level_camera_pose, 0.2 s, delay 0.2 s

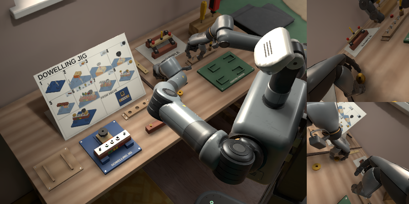R 199 1102 1216, 0 100 0, -91 0 41, 14, tips 17 25 123, 25 67 125, 6 44 75, -13 40 67. L 57 1206 1157, 0 100 0, 35 0 -94, 22, tips 17 -20 124, 26 -73 125, 6 -43 75, -13 -40 66. Base. Camera 1226, 1 76 65, 100 -1 0
R550775554500600500409500541014t500500500i500500500m500500500r500500500 L514802539500600500535500406022t500500500i500500500m500500500r500500500 B500500500

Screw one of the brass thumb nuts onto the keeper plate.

Rt500499500 L514802539500600500535500406012t500493500i500507500m500499500
